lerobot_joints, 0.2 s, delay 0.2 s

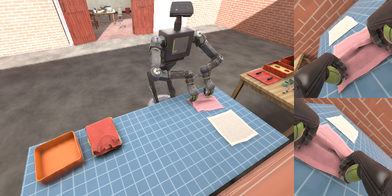R joints 64 29 -94 109 25 -79 88, 459 -52 797, 0 0 -100, 100 1 0, 7, tips 15 35 124, 21 58 125, 4 58 125, -12 59 122, -28 61 110. L joints 45 34 -70 113 18 -84 72, 456 103 798, 0 1 -100, -100 -3 0, 8, tips 15 -35 124, 21 -58 126, 4 -59 125, -12 -59 122, -28 -60 109. Torso joints 407. Base. Camera 1078 -784 1607, -67 31 -68, 42 91 0
{"right_j1.pos": 64.0, "right_j2.pos": 28.5, "right_j3.pos": -93.8, "right_j4.pos": 108.6, "right_j5.pos": 25.3, "right_j6.pos": -79.2, "right_j7.pos": 88.3, "right_grip.pos": 8, "right_thumb_x.pos": 14.7, "right_thumb_y.pos": 35.4, "right_thumb_z.pos": 124.1, "right_index_x.pos": 20.7, "right_index_y.pos": 57.5, "right_index_z.pos": 125.0, "right_middle_x.pos": 4.0, "right_middle_y.pos": 57.8, "right_middle_z.pos": 124.6, "right_ring_x.pos": -12.5, "right_ring_y.pos": 59.1, "right_ring_z.pos": 121.8, "right_little_x.pos": -28.0, "right_little_y.pos": 61.3, "right_little_z.pos": 109.6, "left_j1.pos": 44.6, "left_j2.pos": 34.4, "left_j3.pos": -70.4, "left_j4.pos": 112.8, "left_j5.pos": 18.1, "left_j6.pos": -84.0, "left_j7.pos": 71.8, "left_grip.pos": 9, "left_thumb_x.pos": 15.3, "left_thumb_y.pos": -35.0, "left_thumb_z.pos": 124.5, "left_index_x.pos": 20.9, "left_index_y.pos": -58.1, "left_index_z.pos": 125.5, "left_middle_x.pos": 4.1, "left_middle_y.pos": -58.5, "left_middle_z.pos": 125.3, "left_ring_x.pos": -12.2, "left_ring_y.pos": -59.3, "left_ring_z.pos": 121.9, "left_little_x.pos": -27.6, "left_little_y.pos": -60.5, "left_little_z.pos": 109.4, "t1.pos": 407.3, "forward.pos": 0.0, "left.pos": 0.0, "turn_left.pos": 0.0}

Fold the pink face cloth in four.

{"right_j1.pos": 63.7, "right_j2.pos": 28.6, "right_j3.pos": -93.9, "right_j4.pos": 109.3, "right_j5.pos": 25.0, "right_j6.pos": -79.8, "right_j7.pos": 88.7, "right_grip.pos": 9, "right_thumb_x.pos": 15.7, "right_thumb_y.pos": 35.4, "right_thumb_z.pos": 125.1, "right_index_x.pos": 21.7, "right_index_y.pos": 59.3, "right_index_z.pos": 125.6, "right_middle_x.pos": 4.0, "right_middle_y.pos": 58.8, "right_middle_z.pos": 124.9, "right_ring_x.pos": -12.5, "right_ring_y.pos": 59.1, "right_ring_z.pos": 121.8, "right_little_x.pos": -27.9, "right_little_y.pos": 61.4, "right_little_z.pos": 109.6, "left_j1.pos": 44.2, "left_j2.pos": 34.6, "left_j3.pos": -70.6, "left_j4.pos": 113.2, "left_j5.pos": 17.8, "left_j6.pos": -84.1, "left_j7.pos": 72.0, "left_grip.pos": 9, "left_thumb_x.pos": 14.3, "left_thumb_y.pos": -35.1, "left_thumb_z.pos": 124.4, "left_index_x.pos": 20.9, "left_index_y.pos": -58.4, "left_index_z.pos": 125.9, "left_middle_x.pos": 4.1, "left_middle_y.pos": -58.9, "left_middle_z.pos": 125.1, "left_ring_x.pos": -12.2, "left_ring_y.pos": -59.3, "left_ring_z.pos": 122.0, "left_little_x.pos": -27.6, "left_little_y.pos": -60.4, "left_little_z.pos": 109.4, "t1.pos": 407.1, "forward.pos": 0.0, "left.pos": 0.0, "turn_left.pos": 0.0}
